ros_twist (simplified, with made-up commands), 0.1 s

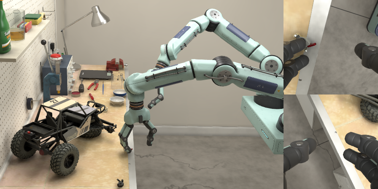R 733 -51 138, 43 45 -79, 86 -48 19, 45, tips 0 -35 177, 15 32 178, -15 33 178. L 771 201 39, -8 -1 -100, -94 -34 8, 78, tips 0 51 177, 15 -50 178, -15 -49 178. Camera 874 1725 860, -7 -93 -36, -100 5 4

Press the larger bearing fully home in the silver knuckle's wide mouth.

right_twist: {linear: {x: 0.000, y: 0.000, z: 0.000}, angular: {x: 0.00, y: 0.00, z: 0.00}}
right_gripper: {position: 0.045}
right_thumb: {thumb_x: 0.000, thumb_y: 0.000, thumb_z: 0.000}
right_index: {index_x: 0.000, index_y: 0.000, index_z: 0.000}
right_middle: {middle_x: 0.000, middle_y: 0.000, middle_z: 0.000}
left_twist: {linear: {x: 0.000, y: -0.001, z: -0.009}, angular: {x: 0.00, y: 0.00, z: 0.00}}
left_gripper: {position: 0.078}
left_thumb: {thumb_x: 0.000, thumb_y: 0.000, thumb_z: 0.000}
left_index: {index_x: 0.000, index_y: 0.000, index_z: 0.000}
left_middle: {middle_x: 0.000, middle_y: 0.000, middle_z: 0.000}
